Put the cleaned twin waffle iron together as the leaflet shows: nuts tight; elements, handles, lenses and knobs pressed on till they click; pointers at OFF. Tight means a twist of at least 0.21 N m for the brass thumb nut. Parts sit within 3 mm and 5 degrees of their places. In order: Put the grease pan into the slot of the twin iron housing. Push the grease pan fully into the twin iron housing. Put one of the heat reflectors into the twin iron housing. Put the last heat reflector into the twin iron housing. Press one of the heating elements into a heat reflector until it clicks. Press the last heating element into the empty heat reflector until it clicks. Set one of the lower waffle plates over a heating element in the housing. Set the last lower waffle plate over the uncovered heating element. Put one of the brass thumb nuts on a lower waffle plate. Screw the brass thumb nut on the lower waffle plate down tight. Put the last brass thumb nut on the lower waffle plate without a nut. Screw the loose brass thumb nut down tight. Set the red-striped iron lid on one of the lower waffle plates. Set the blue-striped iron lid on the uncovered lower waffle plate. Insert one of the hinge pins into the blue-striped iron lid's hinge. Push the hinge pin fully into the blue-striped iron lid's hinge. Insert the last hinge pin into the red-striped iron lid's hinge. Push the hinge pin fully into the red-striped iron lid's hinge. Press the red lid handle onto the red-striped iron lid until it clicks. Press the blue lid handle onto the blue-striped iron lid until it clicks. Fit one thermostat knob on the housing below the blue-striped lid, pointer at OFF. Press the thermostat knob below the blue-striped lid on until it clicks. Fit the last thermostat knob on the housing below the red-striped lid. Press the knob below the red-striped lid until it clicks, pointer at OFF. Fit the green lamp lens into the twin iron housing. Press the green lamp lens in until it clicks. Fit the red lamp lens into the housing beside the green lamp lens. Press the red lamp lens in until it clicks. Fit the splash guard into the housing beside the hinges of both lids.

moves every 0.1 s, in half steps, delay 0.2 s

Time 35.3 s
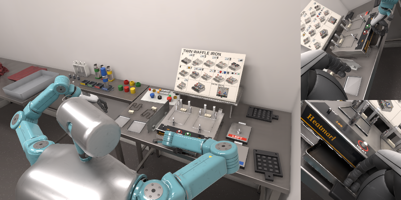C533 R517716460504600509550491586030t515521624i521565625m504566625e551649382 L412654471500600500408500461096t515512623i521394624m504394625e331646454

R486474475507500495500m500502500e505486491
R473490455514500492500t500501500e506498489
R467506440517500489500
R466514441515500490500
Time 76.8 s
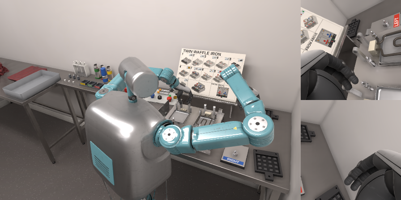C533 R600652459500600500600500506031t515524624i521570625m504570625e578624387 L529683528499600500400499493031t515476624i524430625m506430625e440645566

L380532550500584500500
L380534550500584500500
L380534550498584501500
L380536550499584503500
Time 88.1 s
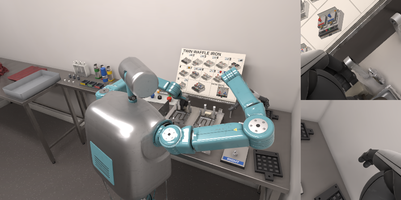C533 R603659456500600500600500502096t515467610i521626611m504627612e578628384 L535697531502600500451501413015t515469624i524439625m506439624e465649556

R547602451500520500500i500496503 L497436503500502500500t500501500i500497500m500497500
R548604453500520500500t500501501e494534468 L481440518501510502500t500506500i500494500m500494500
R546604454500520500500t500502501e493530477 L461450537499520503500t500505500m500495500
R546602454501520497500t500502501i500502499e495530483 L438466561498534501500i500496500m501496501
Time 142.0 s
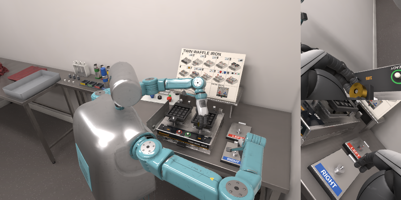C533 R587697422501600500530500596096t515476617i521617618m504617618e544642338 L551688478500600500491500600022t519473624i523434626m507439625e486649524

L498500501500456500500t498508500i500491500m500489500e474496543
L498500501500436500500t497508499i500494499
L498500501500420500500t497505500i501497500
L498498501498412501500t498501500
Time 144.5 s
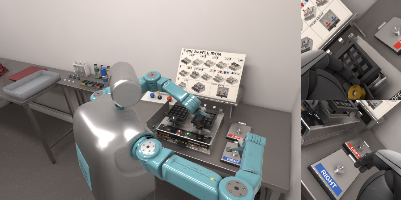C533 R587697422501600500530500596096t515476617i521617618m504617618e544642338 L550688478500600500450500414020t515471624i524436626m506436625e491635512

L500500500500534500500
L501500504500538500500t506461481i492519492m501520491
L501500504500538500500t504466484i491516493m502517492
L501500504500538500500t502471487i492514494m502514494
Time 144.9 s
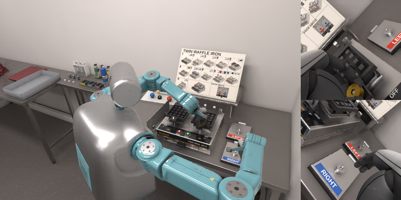C533 R587697422501600500530500596096t515476617i521617618m504617618e544642338 L550688477500600500435500424014t516468624i530442625m503437624e489635517

L501500502500538500500t499475490i494514494m503511495e484494530
L503500501500538500500t497479492i495514495m502509496
L504500500500538500500t494481493i495514495
L502500499500540500500m502508497
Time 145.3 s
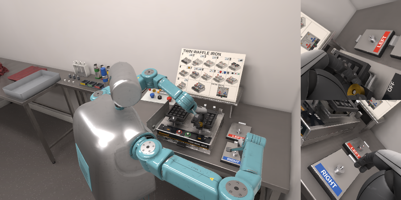C533 R587697422501600500530500596096t515476617i521617618m504617618e544642338 L550688478500600500417500444016t521469624i526437626m504438624e485634524

L502500499500534500500t493477492i496516495m502509496
L502500499500524500500t494473489i496518493m502511495
L501500502500516500500t495470487i497518493m500515493
L499500503500514500500m499514494
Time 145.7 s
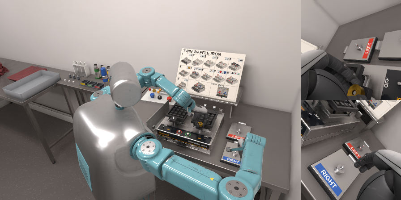C533 R587697422500600500530500596096t515476617i521617618m504617618e544642338 L550688477500600500406500467017t520470624i524438626m506437625e483635529

L499500503500514500500t494469487
L499500503500514500500m500514494
L499500503501514502500
L499500503501514502500t492471488i496516494
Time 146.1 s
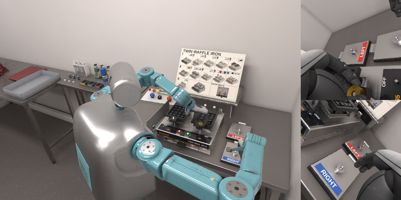C533 R587697422501600500530500596096t515476617i521617618m504617618e544642338 L551688477500600500403500476016t521469624i525439625m505437625e481636531

L499500503500512500500t491472488i496515494m500513494
L498500505500512500500t490474489i496513495m500513495e493498509
L498500505500514500500
L498500505500514500500t490475490
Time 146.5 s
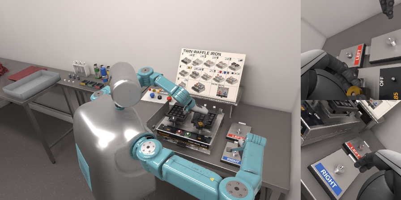C533 R587697422500600500530500596096t515476617i521617618m504617618e544642338 L551688477500600500401500485016t520469624i524440625m506436625e480636532

L498500507500518500500t489475490i498512496m499514494
L498500507501528502500
L498500507501530502500t488476490
L501500508500522500500
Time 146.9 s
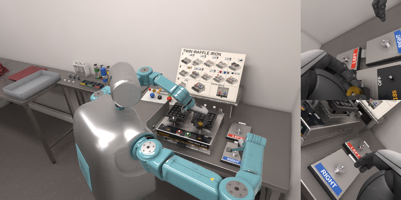C533 R587697422500600500530500596096t515476617i521617618m504617618e544642338 L550688477500600500400500498016t520469624i524440625m506436625e479637534

L502500510500516500500t490477491i498509497
L502500510502514499500
L502500510502512499500
L502500510500512500500t490478491i498508497e494496507
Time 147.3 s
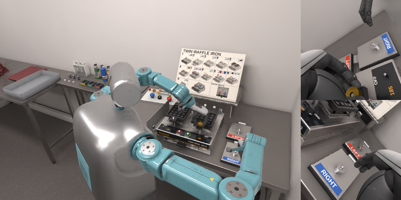C533 R587697422501600500530500596096t515476617i521617618m504617618e544642338 L550688476500600500401500514016t517469624i524442625m506435625e477638536

L502500510500518500500m500514494
L502500510500528500500i498507497
L502500510501536502500t490477491i498508497
L504500509503538501500t489476490m500515494
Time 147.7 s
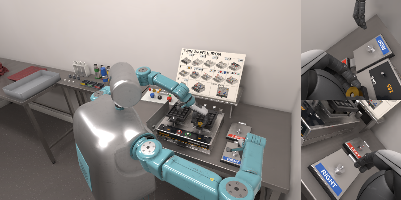C533 R587697422501600500530500596096t515476617i521617618m504617618e544643338 L550688476500600500403500526016t517469624i524442625m506435625e476639537

L504500509502532499500t489475489i498510496m500516493
L504500509499522498500t489474489
L504500509500516500500
L506500509500514500500t488473488m501516492
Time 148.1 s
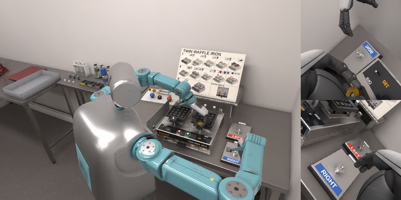C533 R587697422501600500530500596096t515476617i521617618m504617618e544643338 L550688477500600500412500548015t518469624i524441625m505435625e476641538

L506500509502514499500
L506500509502514499500
L507500512502514499500i499506498m498515493
L510500513500514500500
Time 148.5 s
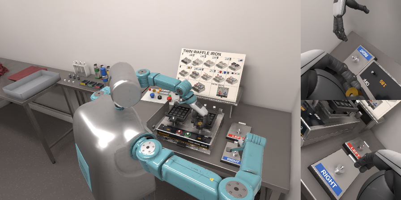C533 R586697421501600500530500596096t515476617i521617618m504617618e544643338 L549688476500600500418500557013t517468624i523445623m508436625e476642538

L510498513500512500500i499504499m498515494
L510498513502512499500
L510500513502512499500t490476489
L510500513502512499500t490477490i499504499
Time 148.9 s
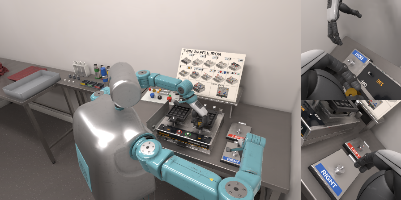C533 R586697421501600500530500596096t515476617i521617618m504617618e544643338 L549688476499600499424500565012t517467624i523445624m508436625e476644538

L511500513502518499500t490478491i500503499m498514494e504500494
L511500513502528499500t489479491
L511498513501530497500t489480492i500502499
L511498513499522498500t489482492
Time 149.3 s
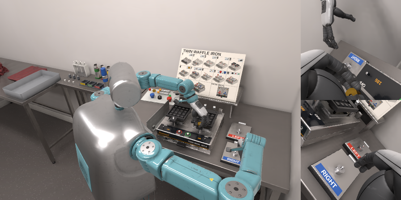C533 R586697422501600500530500596096t515476617i521617618m504617618e544642338 L549688476499600500432500574012t519467623i524444624m507436625e477645537

L511500511500516500500
L511498511502512499500t487483493
L511498511502512499500t486482493i499503499
L511498511501512497500t486481492i499504499m499514494
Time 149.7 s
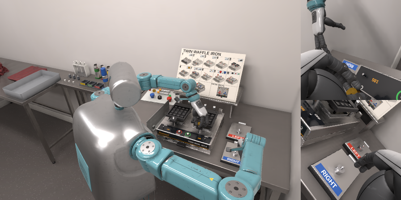C533 R586697422501600500530500596096t515476617i521617618m504617618e544642338 L549688476499600499445500583010t521465623i524444624m507436625e478647535

L510498509501518497500
L510498509500528500500t496479491i498510496m499513495
L512498508500530500500t496481493i498509497
L512498508500522500500
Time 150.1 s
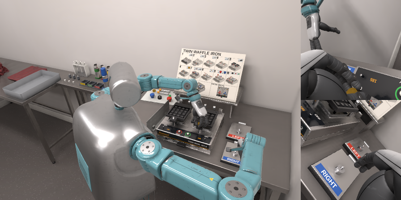C533 R586697422501600500530500596096t515476617i521617618m504617618e544642338 L549688477500600500455500589009t523464623i524444624m506436625e480648533

L509498507501516497500t492485494i498507497m500511496
L508500510501514497500t491491497i498506498m501510497
L508500510502512499500t490496499i499504499m501507498
L507498508500512500500t489500500i499503499m501506498
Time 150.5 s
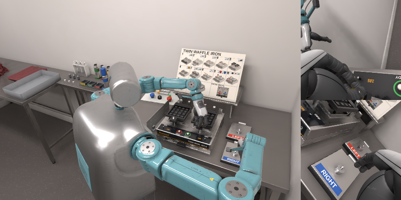C533 R586697422501600500530500596096t515476617i521617618m504617618e544642338 L549688476500600500470500596001t527458621i524445624m505438625e482649530

L507500508500518500500t489502501i499502499m500505498
L508500510502526499500t489504502i499500500m500504499
L508500510502526499500t488506502m500503499
Lt488507502
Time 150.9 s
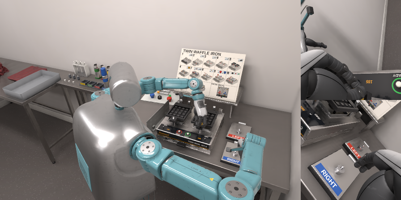C533 R586697422501600500530500596096t515476617i521617618m504617618e544642338 L549688476500600499483500598001t527458621i523445624m506438625e484649527

L511500511t488508502i501500500m500502499
Lt488509503m500501500
Li500499500
L507500508t490511503i500498500m500500499
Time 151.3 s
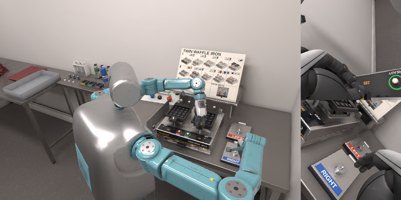C533 R586697422501600500530500596096t515476617i521617618m504617618e544642338 L549688476499600500492500600001t528457621i524444625m506439625e485649525

L501502504t490516504i500492501m500495500
L501502502t489520503i500486501m500490500
L501502504t489521503i500485501m500489501
L503498507t487522502i500490500m500492500e499490503
L504488511500496500500t486523502
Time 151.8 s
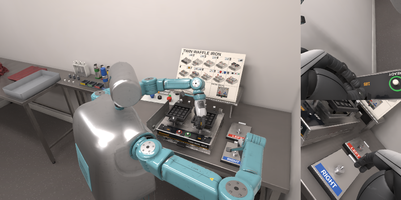C533 R587697422501600500530500596096t515476617i521617618m504617618e544642338 L548688475500600500492500600014t525462622i524434626m506432625e485649526

L507486512500484500500t484524502
L507490508500466500500t484521500
L502494499500444500500t499502500
L500494500500424500500t505494500
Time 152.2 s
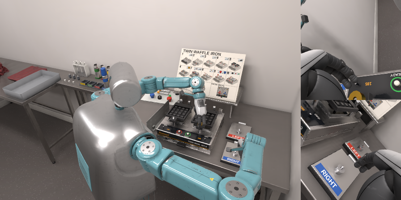C533 R587697422500600500530500596096t515476617i521617618m504617618e544642338 L549686477500600500483500599043t511485624i524427626m506427625e483647529

L499498503500414500500t506491501e464464544
L501498502500410500500
L502498499500410500500
L502500499498408501500
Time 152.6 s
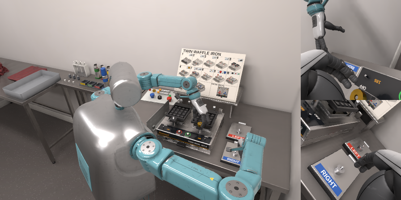C533 R587697422501600500530500596096t515476617i521617618m504617618e544642338 L549685477500600501433499574040t514482624i524427626m506426625e476640538

L503500501497408499500
L503500501499406498500
L503500501500404500500
L503498501500404500500e537476442
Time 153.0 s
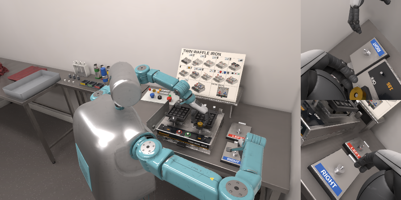C533 R587697422501600500530500596096t515476617i521617618m504617618e544642338 L550685477500600500401500516038t514480625i524427626m506426625e478633535

L503500503500404500500
L503500501499406498500
L502502499500414500500e540522432
L500504500500428500500
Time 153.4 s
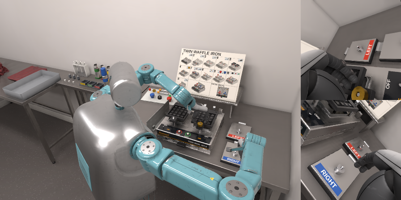C533 R587697422501600500530500596096t515476617i521617618m504617618e544642338 L550685478500600500415500448038t515480625i524427626m506426625e486630521

L500508500500448500500
L501514502500472500500
L500516500501490502500t501495500i500506500m500504500
L500512500t501490500i500511500m500510500
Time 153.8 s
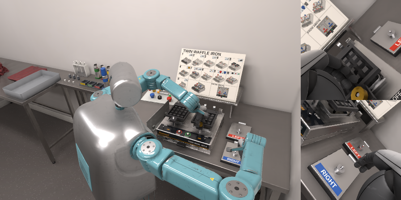C533 R587697422501600500530500596096t515476617i521617618m504617618e544642338 L550686477500600500448500415038t515480625i524427626m506426625e491634512

L500506500500500500500t500488500i500512500m500512500
Lt500495500i500507500m500505500
Lt500499499i500503499
Lt502482494i498510496m500507496
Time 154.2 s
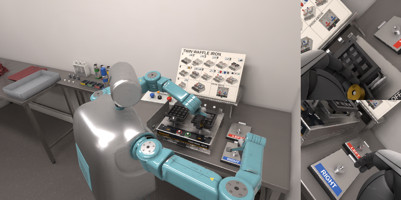C533 R587697422501600500530500596096t515476617i521617618m504617618e544642338 L550688478500600500450500413022t515473625i524435626m506435626e491635512

Lt504464484i497519492m499516492
L500500500500506500500t505457479i496523491m499520491
L500498500500520500500t506456476i496525489m499520490
L500498500500532500500t507456476
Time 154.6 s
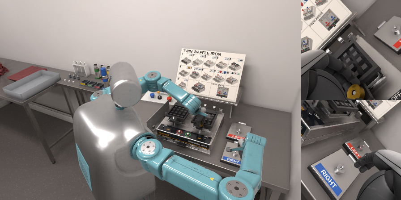C533 R587697422501600500530500596096t515476617i521617618m504617618e544642338 L550688478500600500448500414019t515471624i524437625m506437624e491635512

L502498499500538500500t506455475i494526489m498520490
L504498499499538498500t504458478i490518492m498519491
L504498500499538498500t502464482i491516493m499516492e483492533
L501498504500538500500t501469486i495516493m503513493
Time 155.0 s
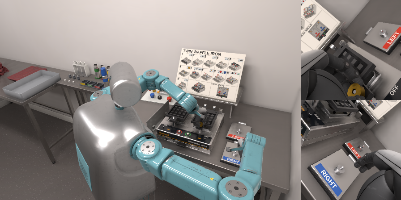C533 R587697422501600500530500596096t515476617i521617618m504617618e544642338 L550688477500600500429500430015t518469624i526439625m503438624e488635518

L501498502500540500500t499472488i496516494m502512494
L503498501500540500500t496474489i496516494m502510495
L504498499500540500500t494474490m501510496
L503498497500536500500t492472489i496517494
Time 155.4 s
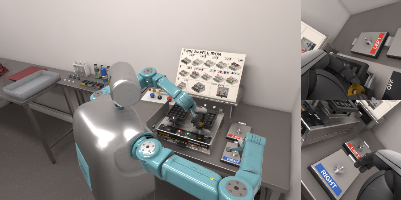C533 R587697422501600500530500596096t515476617i521617618m504617618e544642338 L550688478500600500412500452016t523469623i525437625m505439624e484634525

L500498500500526500500t492470487i497517494m500512495
L498498501498516501500
L500498500498514501500t491470487
L500498500500514500500t490471487
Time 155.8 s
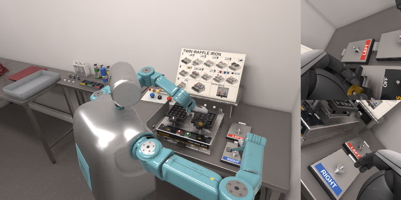C533 R587697422500600500530500596096t515476617i521617618m504617618e544642338 L550688478500600500405500470016t523469624i524438625m505438624e482635529

L499498503500514500500
L498498505500516500500t490473488i496513495m501514494e490492513
L498498505500526500500
L500498504501536502500t488475489i497512495m501513494
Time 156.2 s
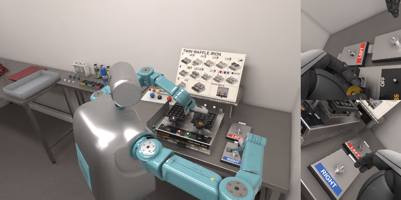C533 R587697422500600500530500596096t515476617i521617618m504617618e544642338 L551688477500600500402500480014t522468623i525440625m505437625e481635531

L498498505501538502500t487475489m500512495
L497498510500534500500i499509497m499514494
L499498513500524500500t488477490
L500498515500516500500m500515493
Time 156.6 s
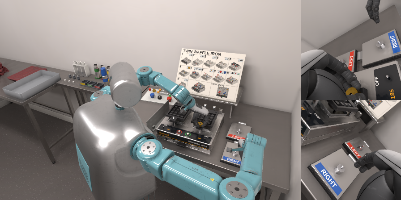C533 R587697421500600500530500595096t515476617i521617618m504617618e544642338 L550688476500600500400500506011t520466623i524444624m506436625e478636534

L501498514502512499500
L501498514502512499500t486481491i498504498
L502498516501512502500
L502498516501516502500t487483492i499502499m499514494
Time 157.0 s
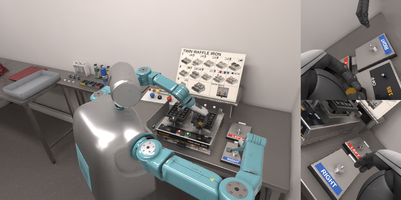C533 R587697421501600500530500596096t515476617i521617618m504617618e544642338 L550688476501600500402501518009t521464623i523446623m507436625e477637536

L502498516502524499500
L502498516502532499500t486482492
L503498518500536500500t498478491i499508497m498515494
L506496519500536500500t498480492
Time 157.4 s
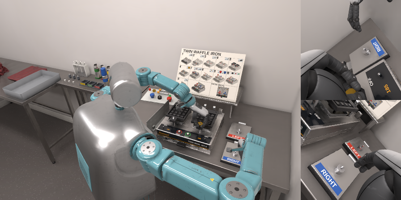C533 R587697421501600500530500596096t515476617i521617618m504617618e544642338 L550689475500600500406500535006t520463622i522446623m508436625e476639537

L507496519502536499500t497482493i499506498m498514495
L506498519502536499500t495490496i499504499
L505498517502536499500t493494498i499502500m500510497
L505498517502536499500t492500500i500501500m500508497e505508496
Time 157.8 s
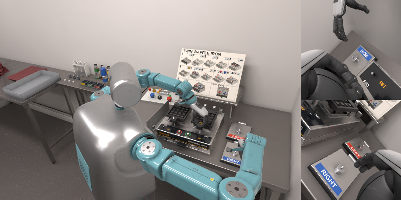C533 R587697421501600500530500596096t515476617i521617618m504617618e544642338 L550688475500600499420500560000t525454620i523448623m506438625e476643538

L506498515502536499500t491504501i500499500m500505498
L506498515502536499500t490507503i500499501m500504499
L505498517500536500500t490509503i500498500m500502499
L505498517500538500500t489511504i500498501m500501500
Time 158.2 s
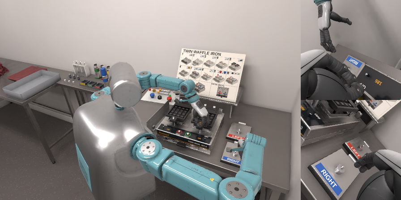C533 R587697421501600500530500596096t515476617i521617618m504617618e544643338 L550688476500600500439500580000t527453619i523445624m506440625e478645536

L505498517502538499500t489513504
L506498515502536499500t488512505
L507498517503536501500t488513505
L507498517502538499500
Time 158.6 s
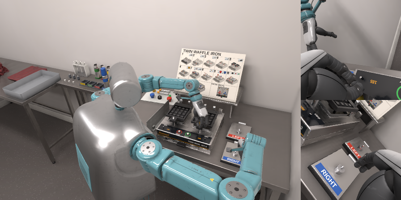C533 R587697421501600500530500596096t515476617i521617618m504617618e544643338 L550688475500600499464501593000t527452619i523442625m506440625e481649532

L507498517502538499500i500502500
L507498519502530499500i500499500
L507498519502516499500t488519507i500499500m501499501
Lt485523507
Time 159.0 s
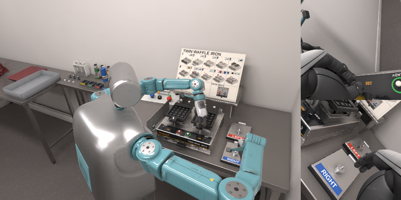C533 R586697421501600500530500596096t515476617i521617618m504617618e544643338 L549688475500600500490500599000t528450619i524441626m506440625e485649525

Lt483527507
Lt480530507
L509500518t478533506
Lt475536505
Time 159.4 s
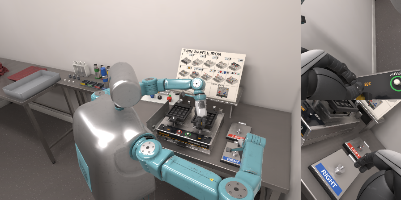C533 R586697421501600500530500596096t515476617i521617618m504617618e544643338 L549688475500600499492501600000t527451619i523440626m507439626e486649525

Lt472538504
L504502505500500500500t470539503
Lt468540502
Lt469537500
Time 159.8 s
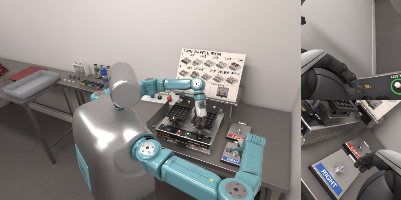C533 R586697421501600500530500596096t515476617i521617618m504617618e544642338 L548688473499600499493501600004t522458622i523440626m507439626e486649525

Lt470535498
Lt470535497
Lt469534497
L513496521t469534497
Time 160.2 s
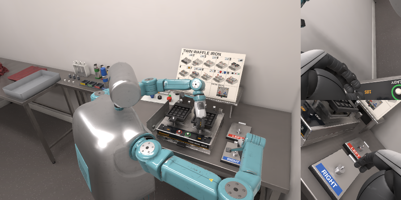C533 R586697421501600500530500596096t515476617i521617618m504617618e544643338 L547687472499600498493502600008t519463623i523440626m507439626e486650525

L512488519502496499500t468537496i500496500m500497500
L515482522501486497500t470542494i500491500m500491500
L519480527503472497500t471544493i500487500m500488500
L520486535505456496500
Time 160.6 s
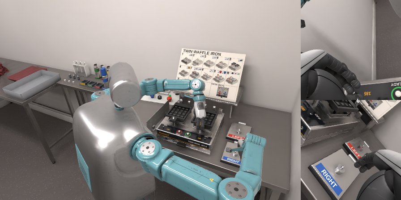C533 R586697421501600500530500596096t515476617i521617618m504617618e544643338 L547686471498600497489503599015t516466624i523437626m507436626e485650526

L518504534504444500500t483530494e471484542
L508502514502442499500t514487503
L503498507502442499500t522476506
L504500511500442500500t520477504
